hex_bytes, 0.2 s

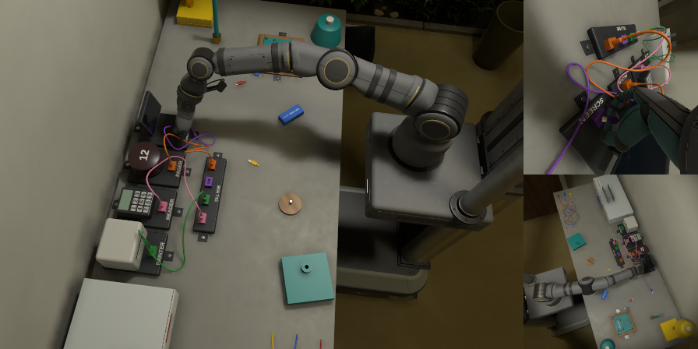R -186 1010 637, -41 88 26, -12 23 -97, 0, tips 13 29 91, 19 46 92, 6 38 53. Base. Camera 1047, 4 90 44, 100 -4 0

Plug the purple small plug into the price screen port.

7E07C172482C86F850FFF800800800800800800800800800800800800
